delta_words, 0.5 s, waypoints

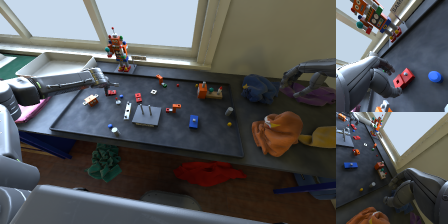R 371 270 279, 0 100 1, -38 -1 93, 28, tips 12 19 104, 18 60 105, 3 60 105, -10 60 102, -23 62 92. L -352 509 529, -22 97 4, 22 9 -97, 42, tips 13 -12 104, 20 -67 105, 5 -67 105, -8 -33 55, -18 -33 50. Base. Camera 550, 0 81 59, 100 1 0

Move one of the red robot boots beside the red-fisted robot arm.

R near 1 tipaway 0 open 1t500500500i500499500m500500501r500500500l500500500 L down 24 near 1 tipaway 0 open 1t500500500i500500500m500500500r500500499l500500500 B500500500
